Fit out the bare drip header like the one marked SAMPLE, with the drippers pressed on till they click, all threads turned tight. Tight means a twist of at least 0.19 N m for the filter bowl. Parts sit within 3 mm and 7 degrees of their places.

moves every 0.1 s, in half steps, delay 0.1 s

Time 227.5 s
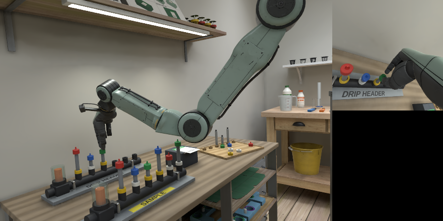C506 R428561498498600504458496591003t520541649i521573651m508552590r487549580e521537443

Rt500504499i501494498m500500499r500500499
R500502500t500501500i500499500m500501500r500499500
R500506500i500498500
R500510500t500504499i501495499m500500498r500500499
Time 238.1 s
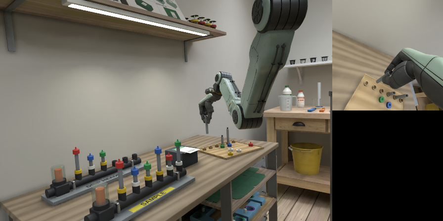C506 R551555585498600504452496588000t520543648i521569650m508553578r487549570e577538483

R412498439500492500500
R412498441500490502500m500501499r500502499
R412500441498490502500
R412498441498492500500
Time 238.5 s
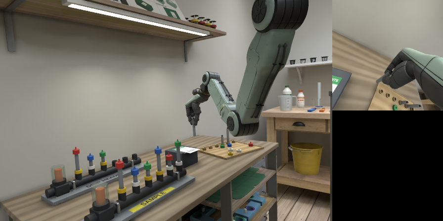C506 R531554572498600504446495584000t520543648i521569650m508554576r487551568e569543476

R412498441498492500500
R412498441500490500500
R412498439500490502500
R412498441498492502500
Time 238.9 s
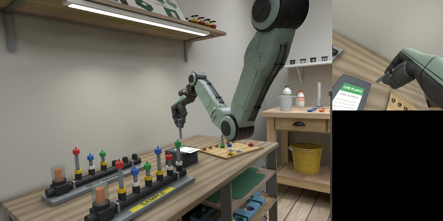C506 R511554558498600504441496581000t520543648i521569650m508554575r487552567e562545469

R412498441498492500500
R414498442500492500500
R414498442500492502500
R412496441500490502500
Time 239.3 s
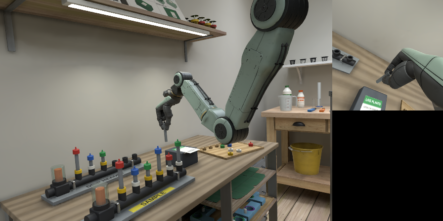C506 R492554545498600503436496577000t520543648i521569650m508554575r487552567e555546464

R412496441500490500500
R412498441500492500500
R412498441500492502500
R412496441500492502500
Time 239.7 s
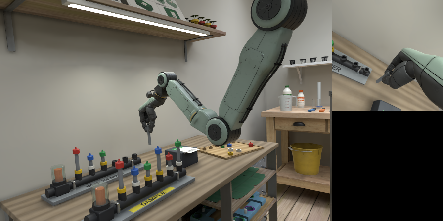C506 R472553532498600503431496573000t520543648i521569650m508554575r487552567e547546460

R414496442500492500500
R414498442500490500500
R412500441500490502500
R414504442500492502500
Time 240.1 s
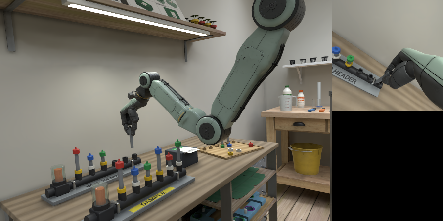C506 R453553519498600503426496567000t520543648i521569650m508554575r487552567e538543456

R420514444500492502500
R442528461
R470540478500496500500
R489528493
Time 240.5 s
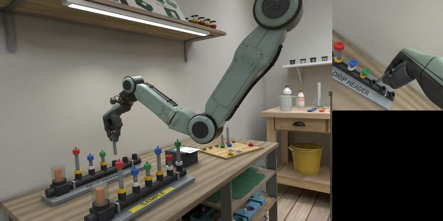C506 R437557508497600503423496564000t520543648i521570650m508554575r487552567e530541452

R498510498500500502500
R502500500
hold
hold
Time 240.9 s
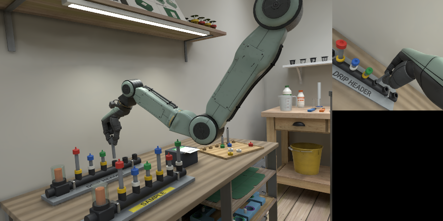C506 R437560508497600503423496564000t520543648i521570650m508554575r487552567e531542451

hold
R502508502498500502500
R504516502498500504500
R502520502
R500518500
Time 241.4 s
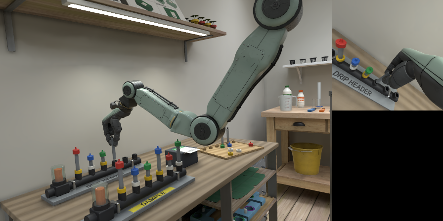C506 R437561508496600502423496564000t520543648i521570650m508554575r487552567e532542451

R500520500
R500520500
R502516500
hold
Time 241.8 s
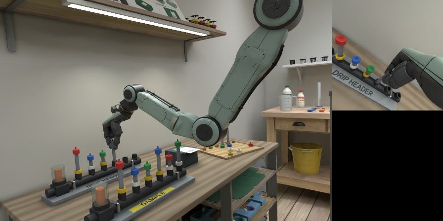C506 R437565508495600502423495564000t520543648i521570650m508554575r487552567e533543450

hold
R500506500t502512497i502488496
R500502500t501504499i501496499
Rt500499500i500501500
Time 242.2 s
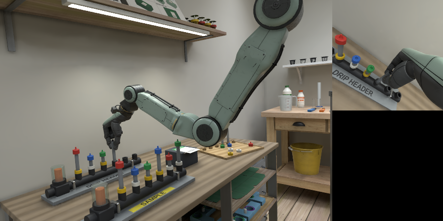C506 R437565508495600502423495564000t520543648i521570650m508554575r487552567e533543450

hold
Rt500499500
R506502501i500501500
R527502511500508500500t500497500i499503500
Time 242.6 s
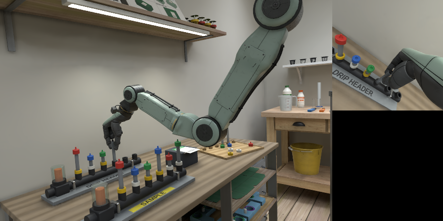C506 R437565508495600502423495564004t519541648i521572650m508554575r487552567e533543450

R552500522500516502500t500493500i499507500m500498503r500498503
R575498533500524502500t500491500i498511499m500500505r500499506
R590498539500528502500t500493500i499507500m500499509r500499506
R598500542500530500500m500499508r500499507
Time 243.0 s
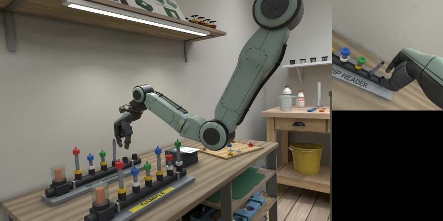C506 R450565514494600503433494574015t519533648i520581650m508553579r487550572e539547449

R598500544500532500500m500501505r500499506
R598500544500532500500t500499500m500500503r500498505
R598500544498530500500m499500503
R598500542498530500500m499499503
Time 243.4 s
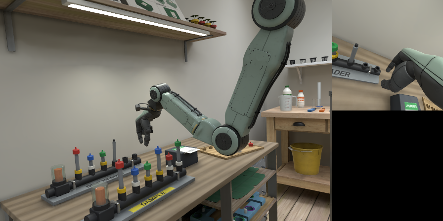C506 R472565523494600504452494588018t519531648i520582650m508553587r487548579e550551447

R598500544500532500500
R598500544500532500500
R596500541500530500500
R598500544500530500500
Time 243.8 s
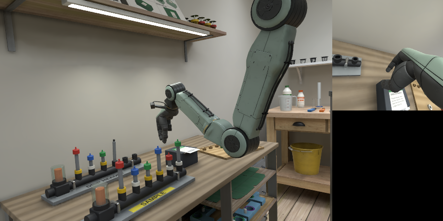C506 R494565533493600504474494597018t519531648i520582650m508552589r487548580e557553447

R598500544500532500500
R600502540500532500500
R598502538500530500500
R599504534500530500500
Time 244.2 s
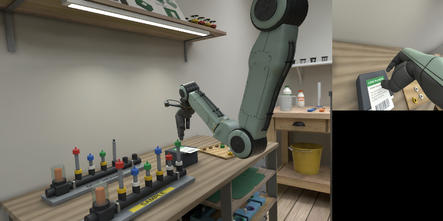C506 R516565542493600505498495600018t519531648i520582650m508552589r487548580e563555446

R601508528500532500500
R604510522500532500500
R605512518500530500500
R603512514500530500500
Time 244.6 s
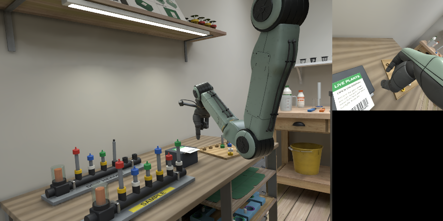C506 R539567548493600506522495597018t519531648i520582650m508552589r487548580e569555446

R603514512498530500500
R605518512498532500500
R603522512500530500500
R593536511500528500500
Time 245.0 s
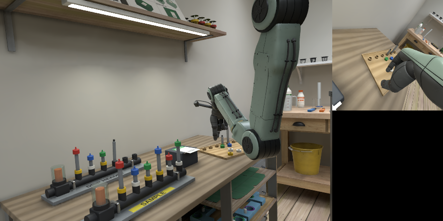C506 R562571551493600507544497590018t519531648i520582650m508552589r487548580e574556445

R581550510500524498500
R550560506500516498500
R518558502
R502536500
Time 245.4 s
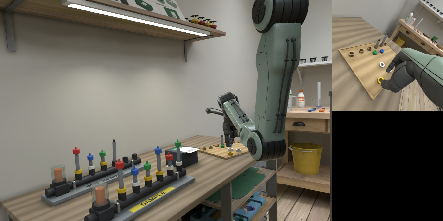C506 R577582553494600507557498582018t519531648i520582650m508552589r487548580e577557442

hold
hold
hold
R500516500
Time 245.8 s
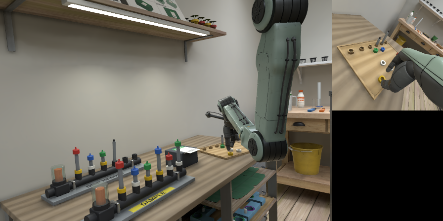C506 R577585553494600508557497582018t519531648i520582650m508552589r487548580e577557440

R500532500
R500532498
R500524500
R500514500
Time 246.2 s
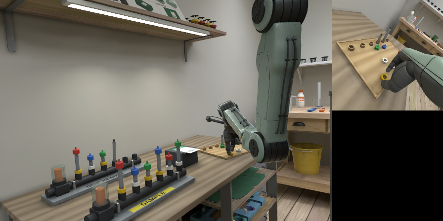C506 R577591553494600508557497582018t519531648i520582650m508552589r487548580e577557439

hold
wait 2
R500500500t500503500i500496500
R500502500t500504500i500494500
Rt500504500
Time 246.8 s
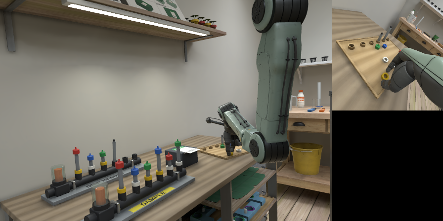C506 R577592553494600508557497582017t519531648i520582650m508552589r487548580e577558438

Rt500504500i501494500
Rt500503500i501494500
Rt500499500i500498499
Rt501504499i501495498m500500499r500501499
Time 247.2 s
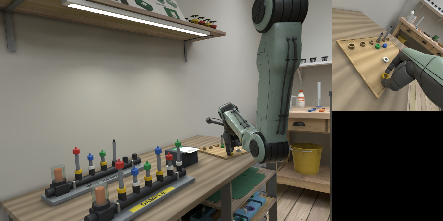C506 R577592553494600508557497582010t519535649i521576651m508552589r487548580e577558438

R500496500t501509498i501492498m500500496r500500496
R500474500t501511497i501492498
R496448500m500500496r500500496
R479428493500498500500t501511497i501490497m501500496r500500497
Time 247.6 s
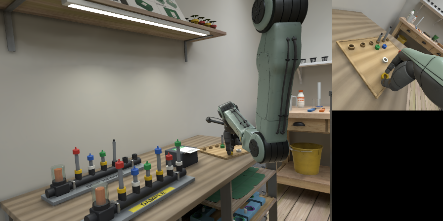C506 R577590553494600508557497582009t519535648i521574650m508552586r487548576e577558439

R457422487500492500500t501510498r500500497
R434436478500488498500m500500496r500501497
R416454474498484500500m500500496r500501497
R407468471498482500500
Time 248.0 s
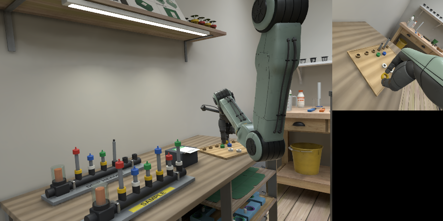C506 R568574550495599509553496585009t519535648i521574650m508553581r487549572e575557441

R403478470498482500500m500500497r500501497
R401482468500482502500
R403480468500482502500m500501498r500501498
R403480468498482502500
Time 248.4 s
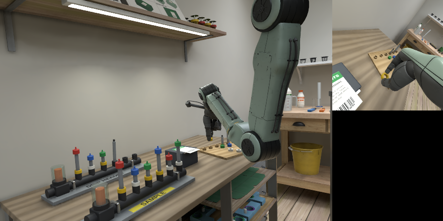C506 R547569543494600507541496591009t519536649i521574650m508553577r487550569e571557441

R403480470498482502500m500501499r500502499
R403482470500482502500
R403480470500482502500
R403480468498482500500
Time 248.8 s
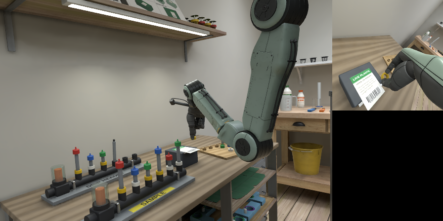C506 R526564536493600507528496596010t519536649i521574650m508554576r487552568e566556443

R403480468498482500500
R403482470500482502500
R403482470500482502500
R405480469500482502500
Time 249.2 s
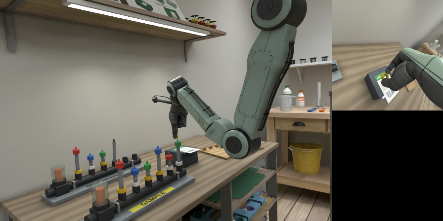C506 R504560529493600505515496599010t519536649i521574650m508554576r487552567e557554445

R405480469500482502500
R403480470498482502500
R403480470498482502500
R405480471500482502500
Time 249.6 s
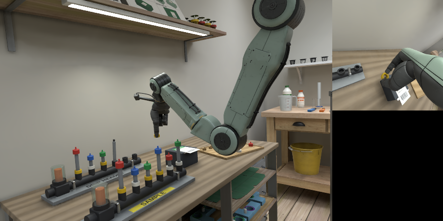C506 R482555522492600504502496600010t519536649i521574650m508554576r487552567e546550447

R405480469500482502500
R405480469500482500500
R405480471500482500500
R405482471500482502500
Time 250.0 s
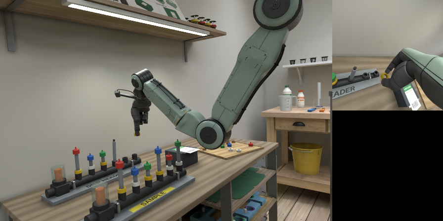C506 R461551515492600502488497599010t519536649i521574650m508554576r487552567e534544448

R409486471500484502500
R428500475500488502500
R452512484500490502500
R477510493
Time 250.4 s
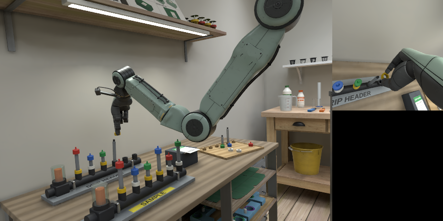C506 R441549509492600501476497597010t519536649i521574650m508554576r487552567e524538448

hold
R502500500
hold
R500502500
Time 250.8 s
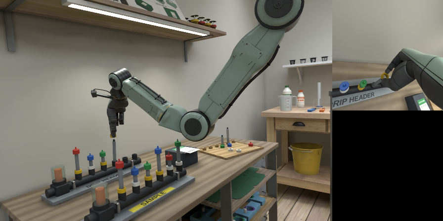C506 R438550508491600501474497596010t519536649i521574650m508554576r487552567e523538448

R502508504
R504512504
R502516502
R500518502
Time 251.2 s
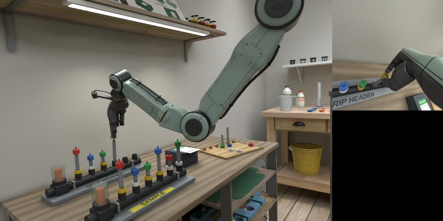C506 R438552509491600501474497596010t519536649i521574650m508554576r487552567e524538448

R500522500
R500528500
R498540500
R498550500
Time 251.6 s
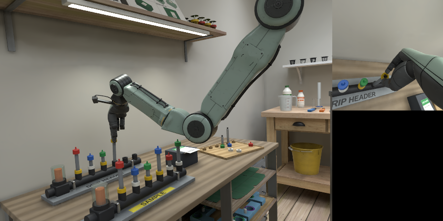C506 R438557509491600501474497596010t519536649i521574650m508554576r487552567e525539447

R498552498t502511497
R498552498
R498554500
R498552500
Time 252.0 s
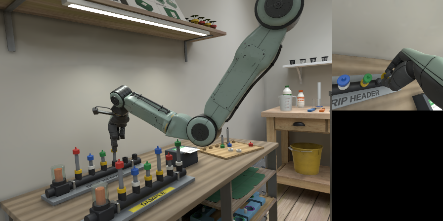C506 R438568508491600501474497596010t520536648i521574650m508554576r487552567e528542446

R498536500
R500520500
R500508500
hold
